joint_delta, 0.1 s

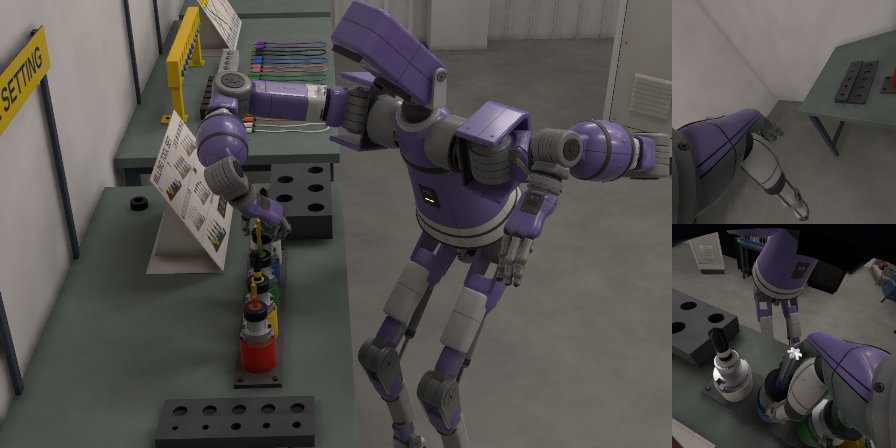R joints 135 46 -115 101 127 -92 -83, 396 -212 157, -10 -36 -93, -74 64 -17, 54, tips 16 12 124, 24 82 126, 7 81 125, -10 42 61. L joints 104 117 -47 128 98 -74 27, 335 429 322, 0 0 -100, -99 -17 0, 96, tips 15 12 123, 21 -106 124, 4 -106 125, -13 -107 122. Torso joints 386. Base. Camera 1569 1148 1217, -62 -60 -50, -69 73 -1

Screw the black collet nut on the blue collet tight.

R504448502544434435336501t499499500i499500500m500500500r500499505 L500501499500500501500500 B500500500
